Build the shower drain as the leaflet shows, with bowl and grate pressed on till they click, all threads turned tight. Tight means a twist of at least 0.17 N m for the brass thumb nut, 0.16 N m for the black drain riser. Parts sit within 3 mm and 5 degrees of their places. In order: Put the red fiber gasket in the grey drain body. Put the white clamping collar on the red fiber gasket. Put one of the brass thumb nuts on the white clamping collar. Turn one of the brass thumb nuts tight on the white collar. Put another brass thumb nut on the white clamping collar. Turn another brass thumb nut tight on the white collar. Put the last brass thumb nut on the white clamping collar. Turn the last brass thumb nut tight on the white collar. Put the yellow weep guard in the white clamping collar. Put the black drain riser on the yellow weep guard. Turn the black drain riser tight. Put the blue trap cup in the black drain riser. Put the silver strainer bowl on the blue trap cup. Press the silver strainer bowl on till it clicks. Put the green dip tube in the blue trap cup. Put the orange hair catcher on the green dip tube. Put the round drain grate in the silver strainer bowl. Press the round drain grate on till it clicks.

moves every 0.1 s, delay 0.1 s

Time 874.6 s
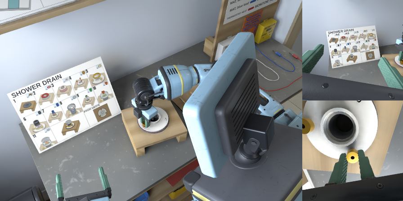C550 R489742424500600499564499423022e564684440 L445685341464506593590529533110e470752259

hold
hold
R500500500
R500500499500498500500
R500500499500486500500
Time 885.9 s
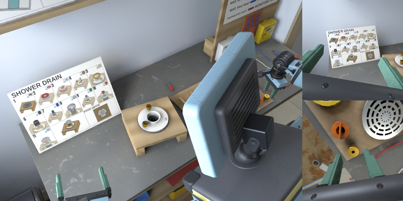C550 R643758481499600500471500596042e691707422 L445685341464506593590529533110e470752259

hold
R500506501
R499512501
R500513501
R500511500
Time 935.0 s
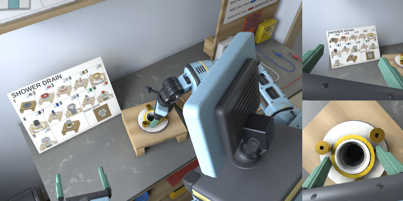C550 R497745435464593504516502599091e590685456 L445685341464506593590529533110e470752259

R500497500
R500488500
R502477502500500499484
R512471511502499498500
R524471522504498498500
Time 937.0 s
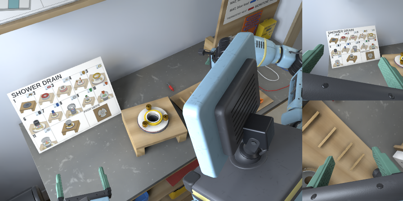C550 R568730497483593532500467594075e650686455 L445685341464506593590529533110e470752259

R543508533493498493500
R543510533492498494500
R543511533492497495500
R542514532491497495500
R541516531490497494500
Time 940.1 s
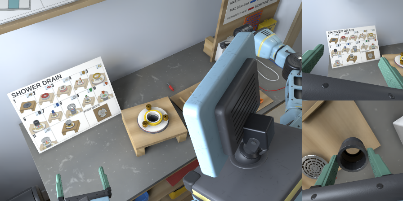C550 R605750525499600500478500598056e645692459 L445685341464506593590529533110e470752259

R472475477500481500500
R469479475499481500500e497489499
R468481474499481500500e494488500
R467483474500481500500
R467486473499482500500
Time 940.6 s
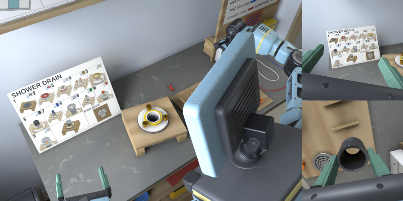C550 R590736512499600500445499583056e644686458 L445685341464506593590529533110e470752259

R467487473499482500500
R466488472500481500500
R466489472500481500500
R466490472499481500500e484490501
R466492472499482500500e481488501
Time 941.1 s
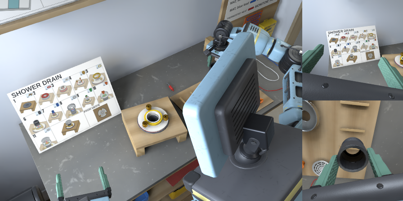C550 R570728495499600500417500556056e636682459 L445685341464506593590529533110e470752259

R466492472500482500500
R466492472500481500500
R466493472499481500500
R465494472499481500500
R465495472500481500500
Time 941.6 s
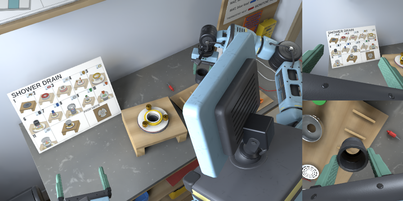C550 R551724480500600499403500523056e623678460 L445685341464506593590529533110e470752259

R466496471500482501500e474493498
R466496471500482501500e472493497
R465496471500481500500e469495496
R465497472500481500500e467496495
R465498472500481500500e467496493
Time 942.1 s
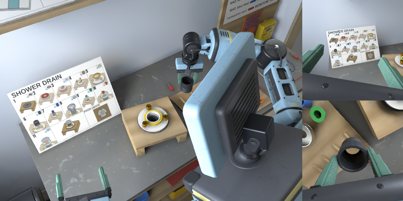C550 R532722464500600499401500487056e606675458 L445685341464506593590529533110e470752259

R465500472499482500500e467496491
R465501471499482500500e466498490
R466501471500481501500
R466504472500481501500
R466506472500481500500
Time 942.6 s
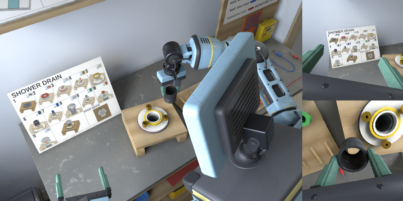C550 R515722450500600499410499456056e591674454 L445685341464506593590529533110e470752259

R467510472500482500500
R470513475500483500500
R479515483500486500500
R489514491500490501500
R496509496
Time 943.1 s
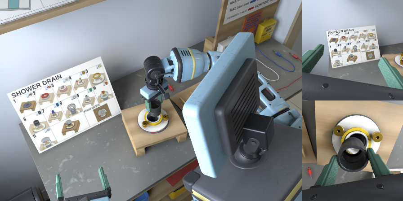C550 R498728436500600499429499430056e574678446 L444685341464506593590529533110e470752259

hold
hold
hold
R500504500
R500507499
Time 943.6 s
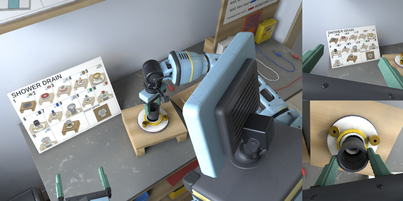C550 R497730435499600498432498427056e573679446 L445685341464506593590529533110e470752259

R501508499
R500506500
R500504500
hold
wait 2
R500502500500502500500
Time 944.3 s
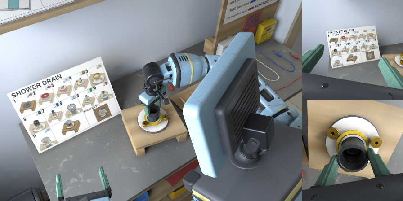C550 R497733435499600498432498427056e574681447 L445685341464506593590529533110e470752259

R500502500500514500500
R500502500500528500500e499494498
R500502500500541500500
R500503500500549500500
R500503500501552500500
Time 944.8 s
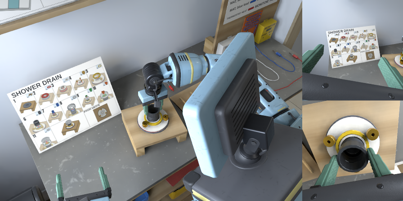C550 R497733435499600498406499467056e574679446 L445685341464506593590529533110e470752259

R501503500501553500500
R501503500500554500500e500491497
R501503500500554500500
R501503500500554500500
R501502500500553500500
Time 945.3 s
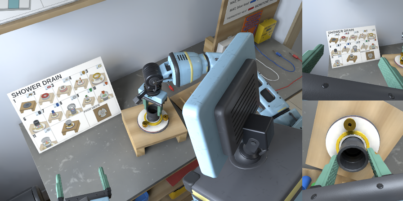C550 R497733435500600498421501561056e573675445 L445685341464506593590529533110e470752259

R501502500501553500500
R501502500501554500500e500491496
R501502500501554500500
R501502500501553500500e500488494
R501502500501553500500
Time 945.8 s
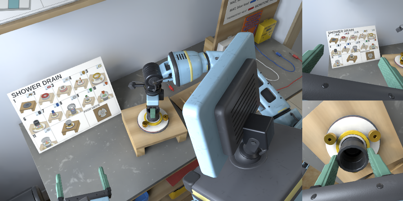C550 R497734435499600498519502598056e573670443 L445685341464506593590529533110e470752259

R501502500501554500500
R501502500501554499500
R501502500501553499500
R501502500501553499500e498488491
R501502500500553499500
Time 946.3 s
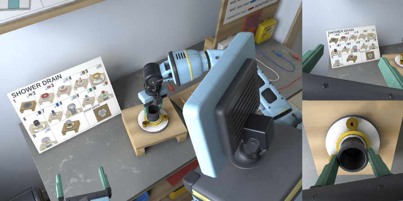C550 R497734435499600498593501536056e573665439 L445685341464506593590529533110e470752259

R501502500500553499500
R501502501501553500500
R501502501501553500500
R501502501500552500500
R501502501500544500500e499497497
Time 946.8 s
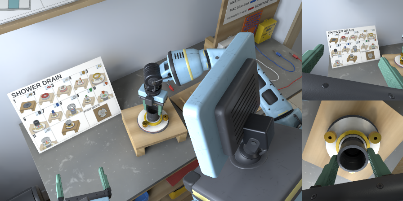C550 R497734435499600498581499441056e572659435 L445685341464506593590529533110e470752259

R501502501500533500500e501504504
R501502501500518500500
hold
hold
R500502501500500500512
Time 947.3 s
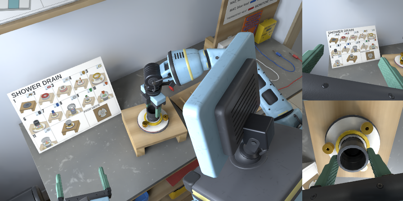C550 R497734435499600498559499419056e572660436 L445685341464506593590529533110e470752259

hold
hold
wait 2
R500499500
R500498500500498500500
R500498500500485500500
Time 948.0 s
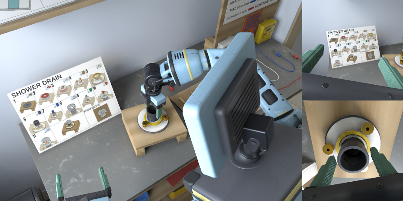C550 R497734435499600498559499419068e572660436 L445685341464506593590529533110e470752259

R500499500500471499500
R500501500500458499500
R500501500500449500500
R500500500500446500500
R500500500500446500500
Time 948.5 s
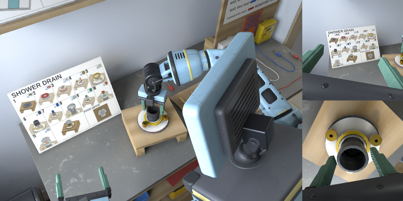C550 R497734435500600499599500487068e573665440 L445685341464506593590529533110e470752259

R500501499500445500500
R500501500500445500500
R500500500500446500500
R500500500500446500500
R500501499500445499500
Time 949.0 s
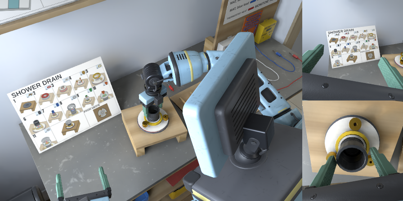C550 R497734435499600499569501572068e574670443 L445685341464506593590529533110e470752259

R500500500499445499500e500508503
R500500500499445500500
R500500500500445500500
R500501500500445500500
R499500499500446500500
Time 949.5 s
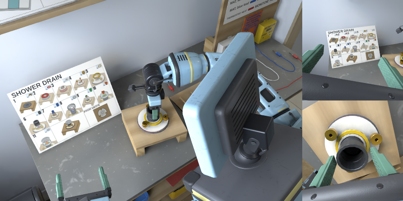C550 R498734435500600499472501596068e574675445 L445685341464506593590529533110e470752259

R500500499500446500500e500505502
R500500500500445500500
R500500500499445500500
R500501500500445499500
R500500500500445499500
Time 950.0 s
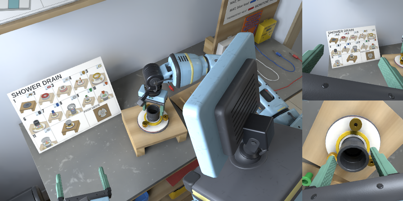C550 R497734435499600498403500525068e574679447 L445685341464506593590529533110e470752259

R499500500500445500500e500504501
R500500500500446500500
R500500500500446500500
R500500500499445499500
R500501500500447499500
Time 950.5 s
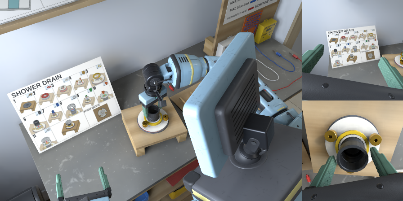C550 R497734435500600498437499422068e573683447 L445685341464506593590529533110e470752259

R500500499500455500500
R500500500500466500500e501500500
R500500500500481500500
hold
hold
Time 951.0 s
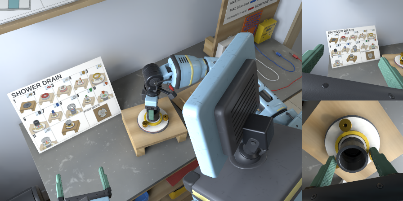C550 R497734435500600499485499401068e573684448 L445685341464506593590529533110e470752259

hold
hold
R499500500500500500460
R499500500500500500460
R500500500500500500460
R500500499500500500490
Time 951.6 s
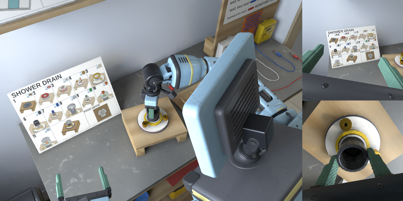C550 R497734435500600499484499401057e573684447 L445685341464506593590529533110e470752259

R500500499499502500490
R500500499500515500490
R500500499500529500500
R500500499500542500500
R500500499500551500500
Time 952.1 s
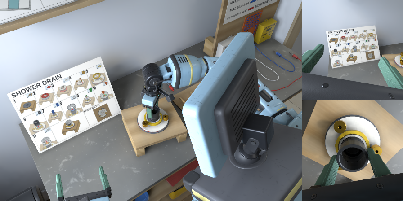C550 R497734435500600499456499410056e573684447 L445685341464506593590529533110e470752259

R500500499500554501500e500493499
R500500499500554501500
R500500499500555500500
R500500499500555500500
R500500499500555501500e500491498
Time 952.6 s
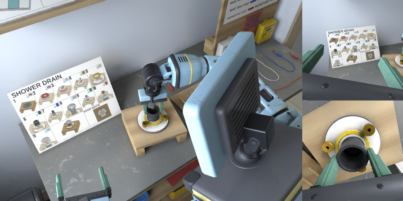C550 R497734435500600498400500502056e573681447 L445685341464506593590529533110e471752259

R500500500500555501500
R500500500501554500500
R500500500501554500500
R500500500501555501500
R499500500501555501500e501491497
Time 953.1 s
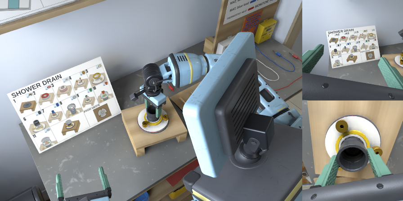C550 R497734435500600498442502582056e573678446 L445685341464506593590529533110e470752259

R499500500501555501500
R499500500501555501500
R500500501501555500500
R500500501501555500500e499489495
R500500501501554500500
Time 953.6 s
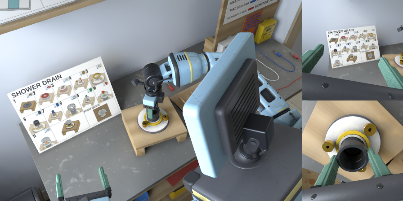C550 R497735435500600498541502591056e573674445 L445685341464506593590529533110e470752259

R500500501501554500500
R500500501501555500500
R500500501501555499500e497488492
R500500501501555499500
R500500502501555499500
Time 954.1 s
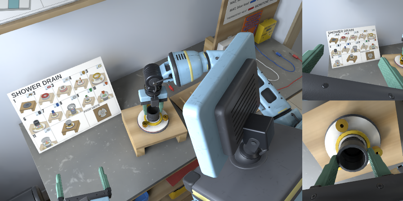C550 R497735435499600498599501511056e573668442 L445685341464506593590529533110e470752259

R500500502501555499500
R501500502501553499500
R501500502500545499500
R501500502500534499500
R501500502500519499500e498494494
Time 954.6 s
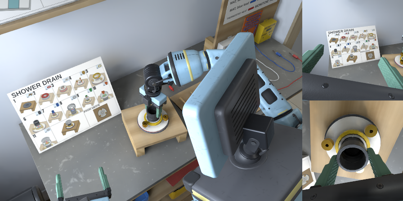C550 R497735435499600498564499423056e572663438 L445685341464506593590529533110e470752259

hold
hold
hold
R501499502500500499512
hold
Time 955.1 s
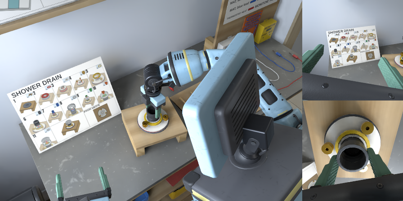C550 R497735435499600498559499420057e572662437 L445685341464506593590529533110e470752259

R500500500
hold
R500500499500492500500
R500500500500478500500
R500501500500464500500
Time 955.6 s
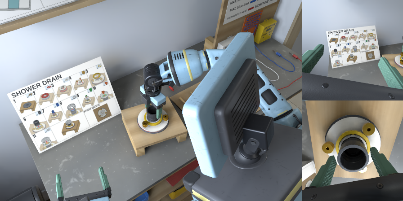C550 R497735435500600498571499429068e572663438 L445685341464506593590529533110e470752259

R500500500500453500500
R500500500500447500500
R500500500500445500500
R500501499500445500500
R500500500500445499500
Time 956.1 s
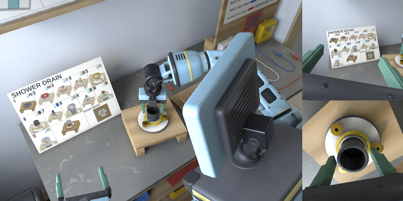C550 R497735435499600498600501509068e573668441 L445685341464506593590529533110e470752259

R500500500500445499500e500508504
R500501500500446500500
R500501500500446500500
R500501500499445500500
R500499500499445500500
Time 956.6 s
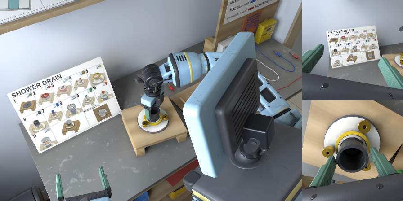C550 R497735435500600499543501590068e573673444 L445685341464506593590529533110e470752259

R500500500500445500500e500505502
R500500499500445500500
R500500499500445500500
R500500500500445500500
R500501500500446500500
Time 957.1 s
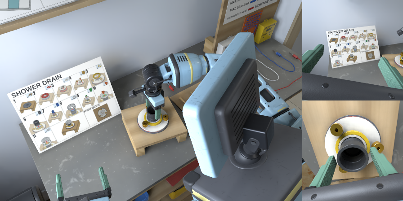C550 R497735435499600499443501582068e574677446 L445685341464506593590529533110e470752259

R500500500500446500500
R500500500500445500500
R500500500500445499500e500502500
R500501500500445499500
R499500499500445500500
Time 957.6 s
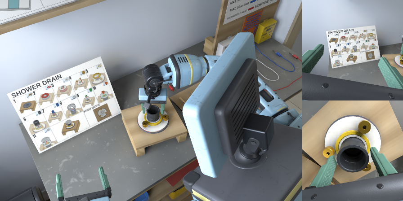C550 R497735435500600499402500482068e573681447 L445685341464506593590529533110e470752259

R500500500499446500500
R500500500500446500500
R500500500500445500500
R500500500500450500500
R500500500500460500500
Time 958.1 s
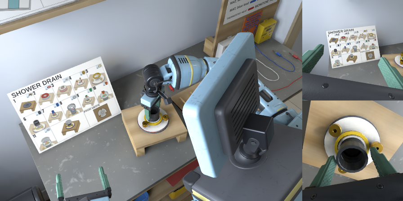C550 R497735435499600498455498411068e573684448 L445685341464506593590529533110e470752259

R500500500500474499500
R500500500500489500500
R500500500500497500500
hold
hold
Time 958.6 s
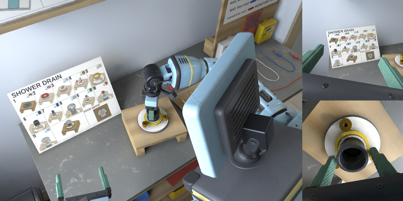C550 R497735435500600498486498401068e573686448 L445685341464506593590529533110e470752259

hold
R499500500500501500460
R499500499500501500460
R500500499500500500460
R500500499500499500460
R500500499500502500490
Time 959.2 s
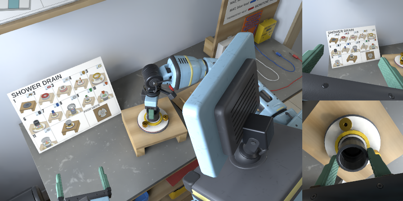C550 R497735435500600499486499401056e573686448 L445685341464506593590529533110e470752259

R500500499500515500490e501496500
R500500499500529500490
R500500499500542500500
R500500499500551500500
R500500499500554500500e501493499 Le499500500
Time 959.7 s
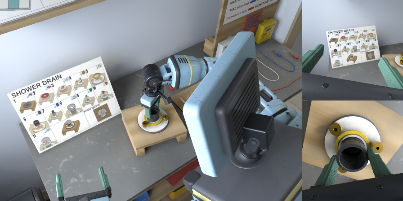C550 R497735435500600498440499420056e573684448 L445685342464506593590529533110e471752259

R500500499500555500500
R500500499501555500500
R500500499501555500500
R500500499500555500500e501492498
R500500499500554500500
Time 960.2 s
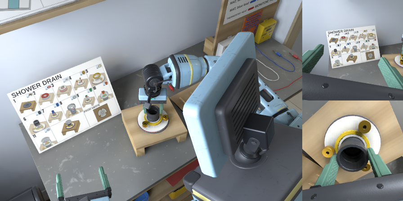C550 R497735435500600498403500522056e573680447 L445685341464506593590529533110e470752259

R499500499500554500500
R499500499500555500500
R499500499500555500500
R499500500501555500500e500490496
R499500500501555500500
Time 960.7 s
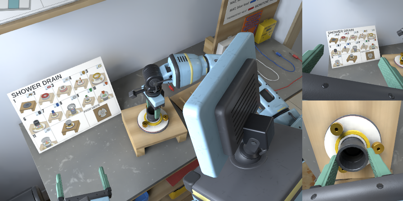C550 R497735435500600498470502595056e573677446 L445685341464506593590529533110e470752259

R499500500501555500500
R499500500501555500500
R499500501501555500500
R499500501501554500500e500489495
R499500501501555500500
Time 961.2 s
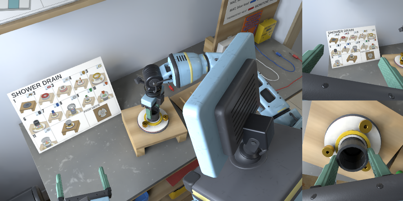C550 R497736435500600498559502581056e573674444 L445685341464506593590529533110e470752259

R499500501501555500500
R499500502501555500500
R500500502501555500500e497487492
R500500502501555500500
R500500502501555499500
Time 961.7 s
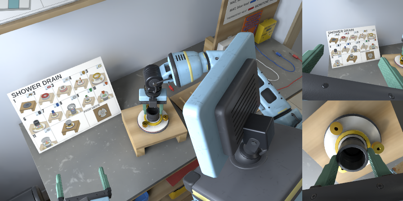C550 R497736434499600498600501490056e573668441 L445685341464506593590529533110e470752259

R500500502501553499500
R500500502501545499500
R501500502501534500500
R501500502500519500500
hold
